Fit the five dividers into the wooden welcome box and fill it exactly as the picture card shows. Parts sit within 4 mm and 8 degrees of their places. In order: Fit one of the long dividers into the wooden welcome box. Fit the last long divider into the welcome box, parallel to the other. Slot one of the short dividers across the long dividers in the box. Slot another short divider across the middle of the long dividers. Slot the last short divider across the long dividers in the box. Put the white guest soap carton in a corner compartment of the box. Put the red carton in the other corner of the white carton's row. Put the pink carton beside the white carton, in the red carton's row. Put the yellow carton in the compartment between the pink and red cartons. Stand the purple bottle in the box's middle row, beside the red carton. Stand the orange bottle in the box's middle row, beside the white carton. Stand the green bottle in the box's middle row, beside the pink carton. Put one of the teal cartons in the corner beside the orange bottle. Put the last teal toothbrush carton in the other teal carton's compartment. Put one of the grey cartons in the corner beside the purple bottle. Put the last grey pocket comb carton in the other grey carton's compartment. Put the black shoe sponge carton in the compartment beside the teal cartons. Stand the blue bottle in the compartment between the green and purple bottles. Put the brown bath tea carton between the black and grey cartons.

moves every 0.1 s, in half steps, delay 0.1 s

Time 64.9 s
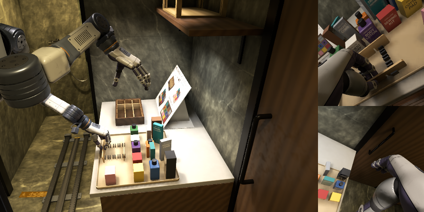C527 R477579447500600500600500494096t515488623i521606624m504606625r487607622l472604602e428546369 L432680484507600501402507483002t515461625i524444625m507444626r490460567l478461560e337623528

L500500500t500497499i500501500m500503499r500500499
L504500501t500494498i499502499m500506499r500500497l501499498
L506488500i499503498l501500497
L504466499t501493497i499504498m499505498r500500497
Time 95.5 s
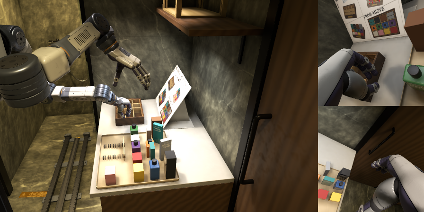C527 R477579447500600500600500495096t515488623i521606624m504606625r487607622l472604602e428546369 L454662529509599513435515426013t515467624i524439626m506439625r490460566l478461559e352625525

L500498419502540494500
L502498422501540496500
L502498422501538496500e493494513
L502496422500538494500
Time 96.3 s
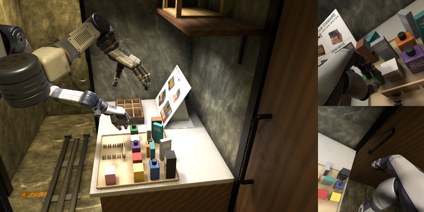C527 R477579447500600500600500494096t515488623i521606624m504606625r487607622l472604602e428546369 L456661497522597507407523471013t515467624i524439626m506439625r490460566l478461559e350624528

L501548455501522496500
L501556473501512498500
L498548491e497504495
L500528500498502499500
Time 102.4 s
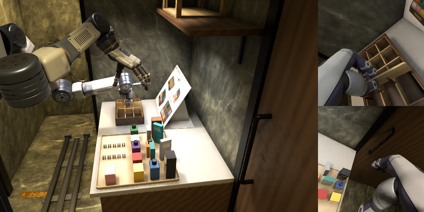C527 R477579447500600500600500494096t515488623i521606624m504606625r487607622l472604602e428546369 L454663569499600508516508402000t515462625i524448626m506446625r490459559l478459553e378622521

Lt502492498m500503499
hold
hold
L498500499
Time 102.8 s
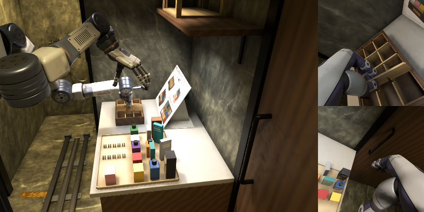C527 R477579447500600500600500495096t515488623i521606624m504606625r487607622l472604602e428546369 L454665569499600508516508402000t515462625i524448626m506446626r490459559l478459553e377622521

L498500499499498502500
L500502500499496504500
L502502501499494504500
hold
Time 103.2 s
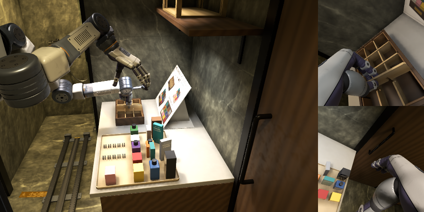C527 R477579447500600500600500494096t515488623i521606624m504606625r487607622l472604602e428546369 L454665569497600508518508402000t515462625i524448626m506446626r490459559l478459553e379621521

L502502501501496502500
L500502500501496504500
L500500500499496504500
L499500502499496504500
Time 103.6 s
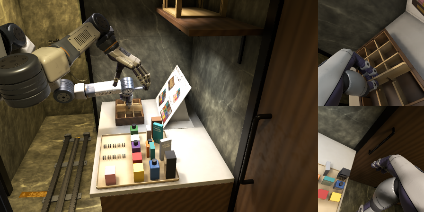C527 R477579447500600500600500494096t515488623i521606624m504606625r487607622l472604602e428546369 L454666569494600508521509403000t515462625i524448626m506446626r490459559l478459553e381621520

L499502502499494504500
L501502502501494504500
L502502501501496504500
L500502500501496504500
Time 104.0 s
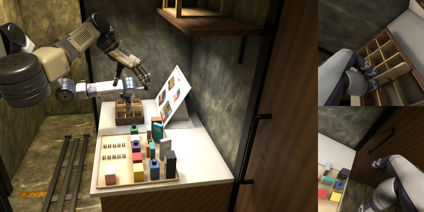C527 R477579447500600500600500494096t515488623i521606624m504606625r487607622l472604602e428546369 L454666569491599507524509403000t515462625i524448626m506446626r490459559l478459553e383620520

L500506500499498502500
L500508500
L500510500
L500510500
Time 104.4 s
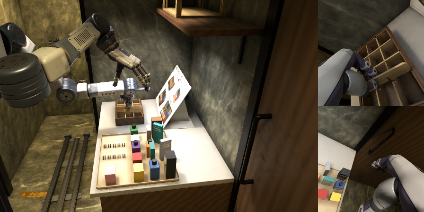C527 R477579447500600500600500494096t515488623i521606624m504606625r487607622l472604602e428546369 L454667569490599507525509404000t515462625i524448626m506446626r490459559l478459553e384620520

L502508501
L504504501
L504500501501500498500
L500500500501500496500
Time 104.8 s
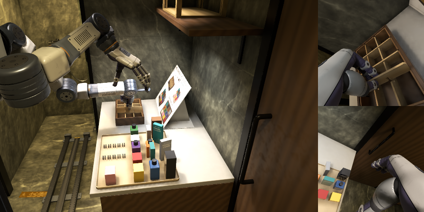C527 R477579447500600500600500495096t515488623i521606624m504606625r487607622l472604602e428546369 L455668569491599507525509404000t515462625i524448626m506446626r490459559l478459553e385619519

L498502499502500494500
L498506499502500494500
L498506499502500494500
L496504499500500494500
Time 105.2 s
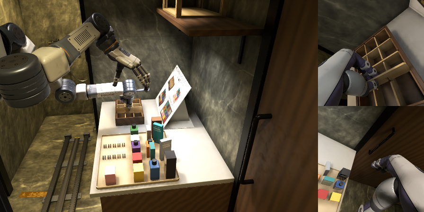C527 R477579447500600500600500495096t515488623i521606624m504606625r487607622l472604602e428546369 L454669569494600508525509404000t515462625i524448626m506446626r490459559l478459553e383621519

L496504499
L498504499
hold
hold
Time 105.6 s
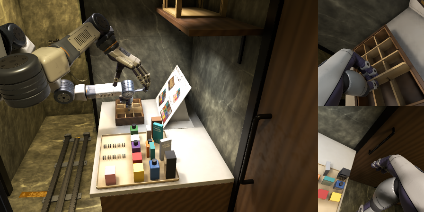C527 R477579447500600500600500494096t515488623i521606624m504606625r487607622l472604602e428546369 L454670569496600508525508404000t515462625i524448626m506446626r490459559l478459553e381621519

hold
L500502500501500502500t502487495i498506498m500506497
L500506500501500504500t503481493i497509497m499508496r500499499
L500510500t503480492i497510496r500499498l500499499
L502512501m499509496l500499498
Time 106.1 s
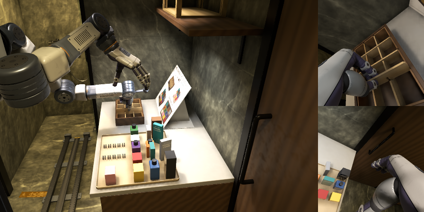C527 R477579447500600500600500494096t515488623i521606624m504606625r487607622l472604602e428546369 L454671569494600508525509404000t515461624i524448626m506446625r490458558l478459553e382621519

L500512500r500499498
L500512500r500499498
L500512500
L500512500
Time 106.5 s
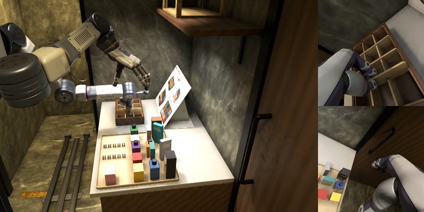C527 R477579447500600500600500494096t515488623i521606624m504606625r487607622l472604602e428546369 L454673569494600508525509404000t515461624i524448626m506447626r490457556l478458551e383621518

L500512500
L500512500
L500510500
L500510500
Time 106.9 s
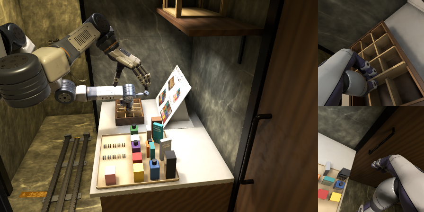C527 R477579447500600500600500494096t515488623i521606624m504606625r487607622l472604602e428546369 L454676569494600508525509404000t515461624i524448626m506447626r490457556l478458551e383621518

L500512500
L500512500
L500512500
L500510500
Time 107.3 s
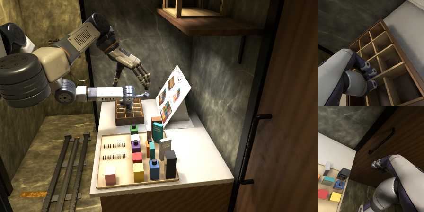C527 R477579447500600500600500494096t515488623i521606624m504606625r487607622l472604602e428546369 L454678569494600508525509404000t515461624i524448626m506447626r490457556l478458551e383621518

L500508500
L500504500
hold
hold
Lt502487495i498507497m500506496
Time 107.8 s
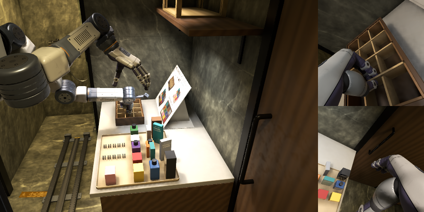C527 R477579447500600500600500494096t515488623i521606624m504606625r487607622l472604602e428546369 L454679569494600508525509404000t515462624i524448626m507446625r490457556l478458551e384621517

Lt501496499i499502499m500502499
Lt500501500i500499500m500499500
Lt500503500i500497500m500497500
Lt500505500i500494500m500494500r500500501
Lt500507500i501489500m500492500r500500503l500500503
Lt500504500i500492500m500495500r500500504l500501504
